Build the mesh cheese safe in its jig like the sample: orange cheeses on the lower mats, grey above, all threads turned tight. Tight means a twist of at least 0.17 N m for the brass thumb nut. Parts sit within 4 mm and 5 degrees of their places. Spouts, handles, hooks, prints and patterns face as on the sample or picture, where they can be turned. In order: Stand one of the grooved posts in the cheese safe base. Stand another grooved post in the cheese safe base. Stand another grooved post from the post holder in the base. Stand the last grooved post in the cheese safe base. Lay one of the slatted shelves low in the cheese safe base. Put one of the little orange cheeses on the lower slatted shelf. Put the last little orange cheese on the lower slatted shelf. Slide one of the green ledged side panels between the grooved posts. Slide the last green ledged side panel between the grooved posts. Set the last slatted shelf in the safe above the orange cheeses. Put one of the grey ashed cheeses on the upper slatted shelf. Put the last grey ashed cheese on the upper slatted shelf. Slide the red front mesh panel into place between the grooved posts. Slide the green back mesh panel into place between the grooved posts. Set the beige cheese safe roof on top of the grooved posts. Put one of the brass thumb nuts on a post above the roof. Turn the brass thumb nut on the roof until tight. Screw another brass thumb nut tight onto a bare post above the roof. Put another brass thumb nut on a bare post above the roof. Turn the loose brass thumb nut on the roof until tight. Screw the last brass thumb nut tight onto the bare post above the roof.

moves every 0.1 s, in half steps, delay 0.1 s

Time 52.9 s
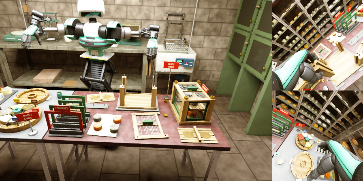C528 R323588574500600501472501404096t515488623i521606624m504606625r487607622l472604602e287576661 L532603580500600500510500599029t515476624i521431625m504432625r488438622l472436610e529579684

L534502508500488500500
L515502503
hold
hold
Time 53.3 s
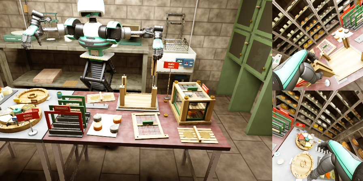C528 R323588573500600501472501404096t515488623i521606624m504606625r487607622l472604602e287576661 L539604582500600500503500600029t515476624i521431625m504432625r488438622l472436610e529579685

hold
L500502500
L502508500
L502512500
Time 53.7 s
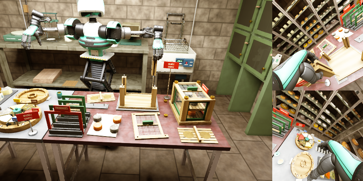C528 R323588574500600501472501404096t515488623i521606624m504606625r487607622l472604602e287576661 L539605582500600500503500600029t515476624i521431625m504432625r488438622l472436610e529579685

L500514500
L500522500
L500528502
L500522502
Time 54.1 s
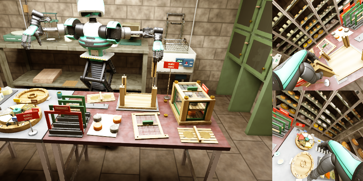C528 R323588574500600501472501404096t515488623i521606624m504606625r487607622l472604602e287576661 L539609582500600500503500600029t515476624i521431625m504431625r488438622l472436610e529579686

hold
hold
hold
L500524500
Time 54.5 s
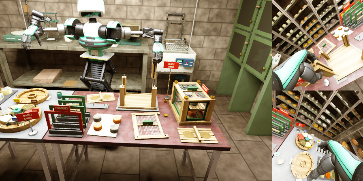C528 R323588574500600501472501404096t515488623i521606624m504606625r487607622l472604602e287576661 L539611582500600500503500600029t515476624i521431625m504432625r488438622l472436610e529579687

L500550500500502500500
L498572500e497512507
L498580500e497516507
L498590500e497514507
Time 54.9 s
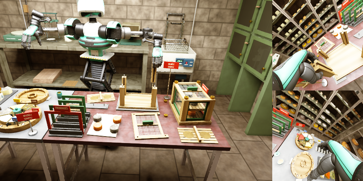C528 R323588574500600501472501404096t515488623i521606624m504606625r487607622l472604602e287577661 L539624582500600500504500600029t515476624i521431625m504432625r488438622l472436610e528581688

L500596500e498514502
L500600500
L500596498
L500576498
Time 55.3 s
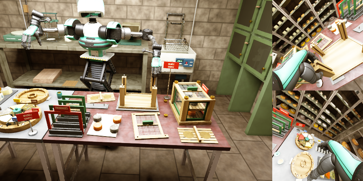C528 R323588574500600501472501404096t515488623i521606624m504606625r487607622l472604602e287577661 L539644582500600500504500600029t515476624i521432625m504432625r488438622l472436610e528583687

L500552500
L500528502
L500514502
L502504502
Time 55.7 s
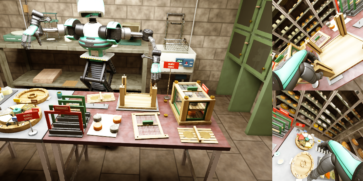C528 R323588573500600501472501404096t515488623i521606624m504606625r487607622l472604602e287577661 L539651582500600500504500600029t515476624i521432625m504432625r488438622l472436610e528584686

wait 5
Lt500493499i500504499m500503499
Lt501500500i500501500m500501500
Lt500501500i500499500m500499500r500499500l500499500
Lt500501500i500498500m500498500r500498500l500498500
Lt500501500i500497500m500497500r500497500l500497500
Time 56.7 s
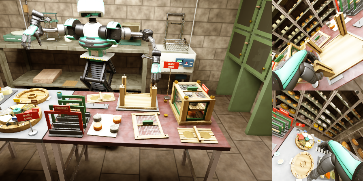C528 R323588574500600501472501404096t515488623i521606624m504606625r487607622l472604602e287577661 L540651582500600500504500600032t515478624i521430625m504430625r488437622l472435610e528584686

Lt500502500i500497500m500497500r500496500l500496500
Lt500507500i500493500m500492500r500489500l500489500
Lt500506500r500489500l500487500
Lr500490500
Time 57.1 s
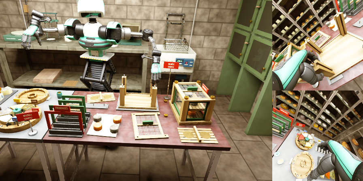C528 R323588574500600501472501404096t515488623i521606624m504606625r487607622l472604602e287577661 L540651582500600500504500600045t515483624i521424625m504423625r488426622l472424610e528584686

Li500498500
hold
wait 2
L500498500
L500492500
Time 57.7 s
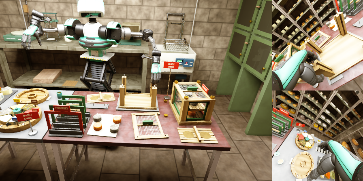C528 R323588574500600501472501404096t515488623i521606624m504606625r487607622l472604602e287577661 L540651582500600500504500600048t515485624i521422625m504422625r488422622l472420610e528584686

L498484500
L498468498
L495446497500502500500e498502509
L486430492500506500500
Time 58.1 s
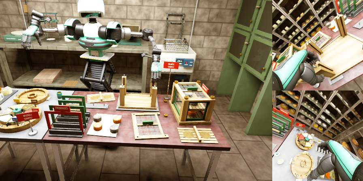C528 R323588573500600501472501404096t515488623i521606624m504606625r487607622l472604602e287577661 L539645581500600500504500600048t515485624i521422625m504422625r488422622l472420610e528583687

L475422486500512500500
L457430476500518500500
L438446465500524500500
L421472460500530500500
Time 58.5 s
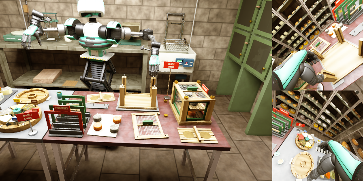C528 R323588574500600501472501404096t515488623i521606624m504606625r487607622l472604602e287577661 L529631576500600499518500598048t515485624i521422625m504422625r488422622l472420610e529582684

L408494456500536500500
L403508459500538500500
L402516464500540500500
L401518470500540500500e507506440
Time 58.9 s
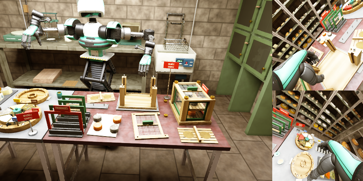C528 R323588573500600501472501404096t515488623i521606624m504606625r487607622l472604602e287577661 L512632568501600500541500591048t515485624i521422625m504422625r488422622l472420610e531581673

L401518472500540500500
L400518478500538500500
L399520484500538502500
L398522489500538502500
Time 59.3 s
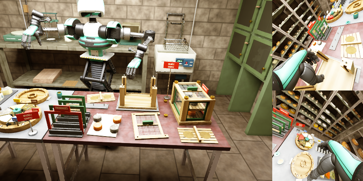C528 R323588573500600501472501404096t515488623i521606624m504606625r487607622l472604602e287577661 L492636563501600500564500577048t515485624i521422625m504422625r488422622l472420610e532581660

L401528494500538500500
L404538500500538500500
L408550507500536500500
L413562512500534500500
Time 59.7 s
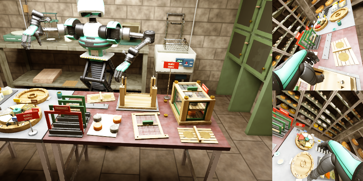C528 R323588574500600501472501404096t515488623i521606624m504606625r487607622l472604602e287577661 L472643562501600500582499557048t515485624i521422625m504422625r488422622l472420610e530580647

L415570516500532502500
L418574518500532502500
L419576521500530500500
L419574525498530500500
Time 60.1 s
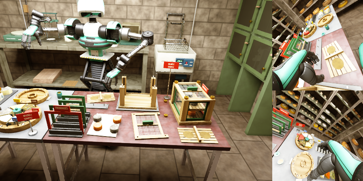C528 R323588574500600501472501404096t515488623i521606624m504606625r487607622l472604602e287577661 L455658566501600501593499537048t515485624i521422625m504422625r488422622l472420610e525581634

L422574527498530500500
L428568526500528502500e462512438
L437560524500522500500
L452542517498516500500
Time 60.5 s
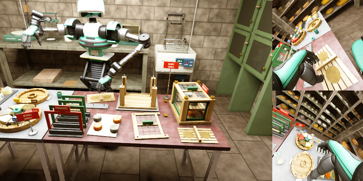C528 R323588573500600501472501404096t515488623i521606624m504606625r487607622l472604602e287577661 L440672570501600500598499519048t515485624i521422625m504422625r488422622l472420610e518584621

L468530514498512500500
L485516507
L494504503500502500500
hold
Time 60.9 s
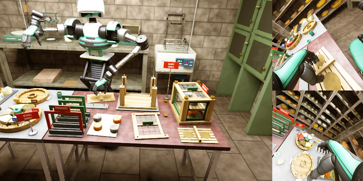C528 R323588574500600501472501404096t515488623i521606624m504606625r487607622l472604602e287577661 L436677572501600500599499513048t515485624i521422625m504422625r488422622l472420610e515585618

L500498500
hold
L500502500t500496500i500502500m500503500r500503500l501501500
L498516500500500502500t500494500i500505500m500505500r500506500l501503500
L498530500m500505500
L498534500t500496500i500504500m500505500r500506499l500503500
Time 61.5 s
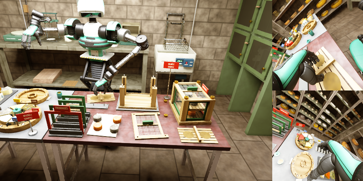C528 R323588574500600501472501404096t515488623i521606624m504606625r487607622l472604602e287577661 L436680572500600500599500513038t515480624i521426625m504426625r488426622l473422610e514587617

L500528500t500496500i500504500m500505500r500506499l500503500
L500516500i500504500m500505500r500506500
L500506500t500497500i500504500m500505500r500504500l500503500
Lt500496500i500504500m500505500r500505500l500503500
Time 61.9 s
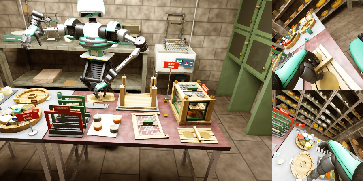C528 R323588573500600501472501404096t515488623i521606624m504606625r487607622l472604602e287577661 L436684572500600500599500513030t515476624i521430625m504431625r488433622l473425610e513588616

Lt500496500i500504500m500505500r500505500l500503500
Lt500496500i500504500m500505500r500505500l500503500
Lt500496500i500504500m500505500r500505500l500504500
Lt500496500i500504500m500505500r500505500l500505500
